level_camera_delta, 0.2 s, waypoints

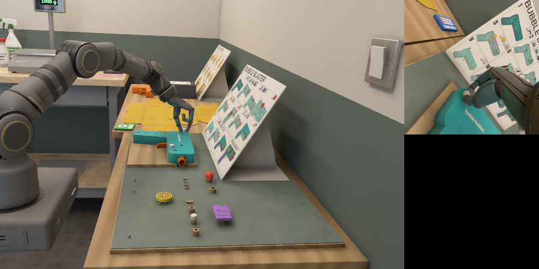R -40 375 1238, 7 98 -17, 99 -5 13, 4, tips 13 28 105, 13 50 106, 6 38 54. Base. Camera 442, 2 30 95, 100 -5 0

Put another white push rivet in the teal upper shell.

R499502500500500500498t500499500i500499500m500500500 B500500500
